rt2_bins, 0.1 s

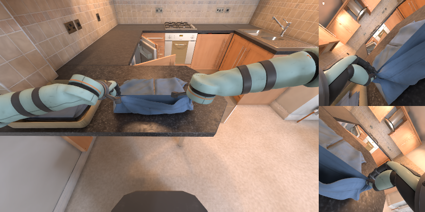R 520 -142 1034, 23 -6 -97, 94 -25 24, 0, tips 16 39 102, 19 47 106, 6 43 104. L 521 195 1035, 27 0 -96, -96 0 -27, 0, tips 11 -40 101, 19 -47 105, 3 -46 104. Base. Head 0 39. Camera 148 1 1362, 69 0 -73, 0 -100 0

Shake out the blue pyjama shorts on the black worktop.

0 125 128 117 128 129 127 255 128 128 128 128 128 128 128 128 128 125 128 116 128 128 128 255 128 128 128 128 128 128 128 128 128 128 128 128 128 128
